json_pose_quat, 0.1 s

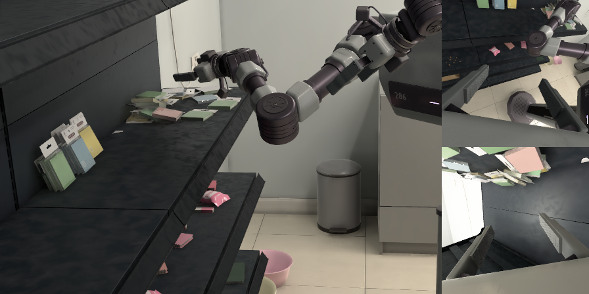R 346 -678 166, 14 -97 -18, 94 19 -30, 92. L 430 84 252, 16 -74 -65, -97 -25 5, 104. Camera 1451 1157 568, -52 -80 -29, -83 56 -6
{"right": {"position": [0.346, -0.678, 0.166], "rotation": [0.415, 0.407, 0.650, -0.490], "gripper": 0.092}, "left": {"position": [0.430, 0.084, 0.252], "rotation": [0.271, 0.726, -0.548, 0.316], "gripper": 0.104}}

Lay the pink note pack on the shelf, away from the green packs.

{"right": {"position": [0.381, -0.703, 0.162], "rotation": [0.427, 0.254, 0.673, -0.548]}, "left": {"position": [0.430, 0.083, 0.253], "rotation": [0.270, 0.725, -0.548, 0.316]}}
